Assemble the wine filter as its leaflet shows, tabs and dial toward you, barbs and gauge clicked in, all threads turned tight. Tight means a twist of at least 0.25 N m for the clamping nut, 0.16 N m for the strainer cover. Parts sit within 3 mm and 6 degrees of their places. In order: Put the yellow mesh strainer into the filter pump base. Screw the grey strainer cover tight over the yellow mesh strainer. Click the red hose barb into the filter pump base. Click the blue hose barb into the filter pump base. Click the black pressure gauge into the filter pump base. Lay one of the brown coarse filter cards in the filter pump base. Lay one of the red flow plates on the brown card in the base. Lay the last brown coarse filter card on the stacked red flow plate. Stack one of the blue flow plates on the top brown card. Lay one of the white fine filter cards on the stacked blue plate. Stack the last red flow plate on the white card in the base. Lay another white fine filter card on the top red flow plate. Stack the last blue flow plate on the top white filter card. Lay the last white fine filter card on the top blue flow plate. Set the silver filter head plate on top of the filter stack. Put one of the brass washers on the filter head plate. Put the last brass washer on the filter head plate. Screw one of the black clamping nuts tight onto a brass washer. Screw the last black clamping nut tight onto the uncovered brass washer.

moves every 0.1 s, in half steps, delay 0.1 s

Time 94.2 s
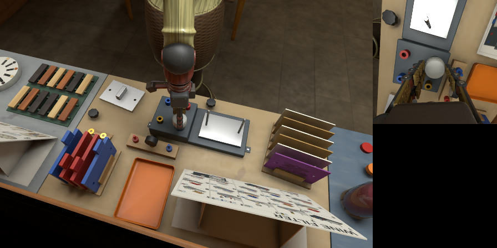C560 R497668356499600501503501400049e499517424

R499496504500596500500
R499496504500608500500
R500496503500610500500
R500496503500610500500
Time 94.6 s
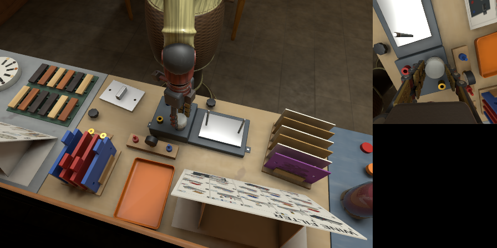C560 R497668356499600501442500419049e499517424

R500496503498610499500
R500496503498610499500
R500496503500612500500
R500496503500612500500
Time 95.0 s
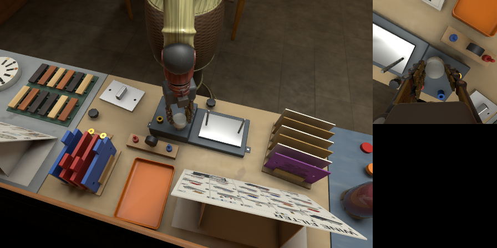C560 R497668356499600501402499482049e499517424

R499496502500610500500
R499496502500610500500
R499496502498610499500
R499496502498610499500
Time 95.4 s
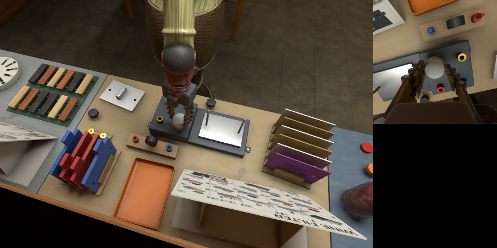C560 R497668356499600501417499556049e499518424

R499496502500598500500
R500496503500580500500
R500496503500566500500
R498496503500560500500
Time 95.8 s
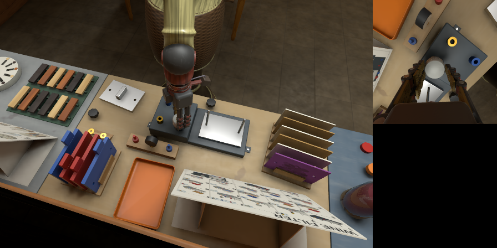C560 R497668356499600501468499595049e499518424

R498496503500558500500
R498496503500558500500
R498496503500558500500
R499496504500560500500
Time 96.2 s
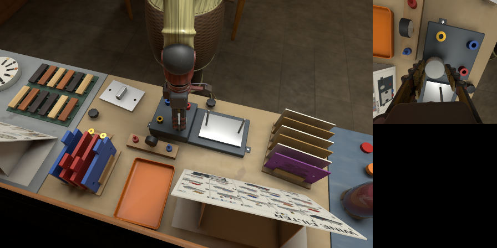C560 R497668356500600501508499600049e499518424

R498496503500500500500
hold
hold
hold
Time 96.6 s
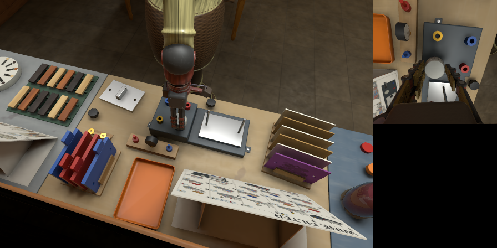C560 R497668356499600501514499599049e499518424

hold
R499496502500498500511
hold
hold
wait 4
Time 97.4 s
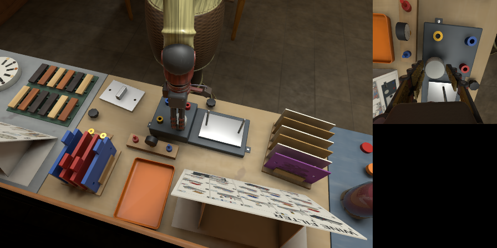C560 R497668356499600501513499599058e499518424

R499482504500498500500
R499460504500494500500
R478448497498486499500
R443458487498476499500
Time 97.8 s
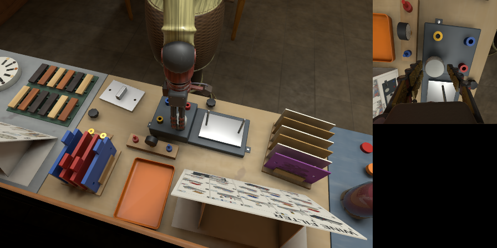C560 R497665356499600501511499599060e499516425

R406478477500472500500
R384494469500472500500
R374502467500474500500
R374508467500476500500
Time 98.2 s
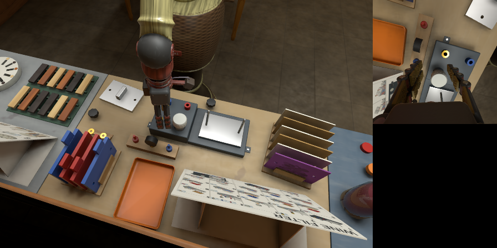C560 R481660352500600500493500600060e491515425

R391520474499478502500
R416532480499480502500
R451540490499486502500
R480544498
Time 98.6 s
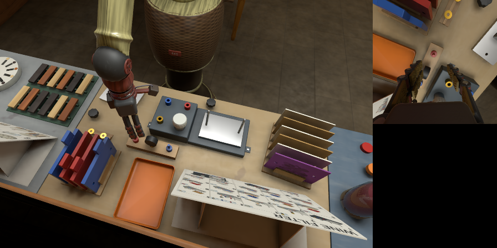C560 R459664345501600501478499597060e479522420

R496532502
R502514504
hold
R500496503
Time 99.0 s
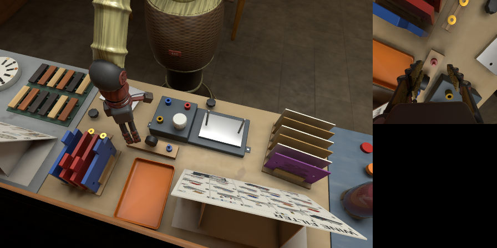C560 R456671345501600501475500597060e477527417

hold
hold
hold
hold
hold
